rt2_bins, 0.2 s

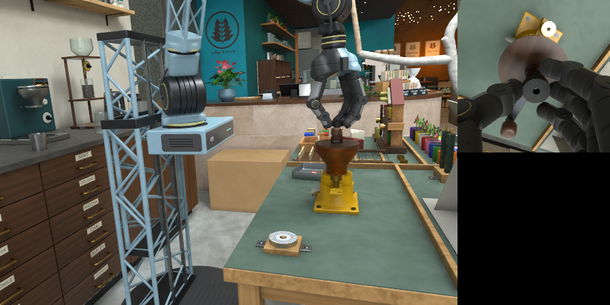R 565 -194 230, 4 1 -100, 92 38 4, 28, tips 0 -24 175, 30 15 176, 0 27 179, -30 16 176. Camera 544 -1109 349, -28 94 -21, 96 27 -6

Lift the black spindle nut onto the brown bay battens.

0 128 128 128 128 128 193 234 128 128 128 128 127 128 128 128 128 128 127 128
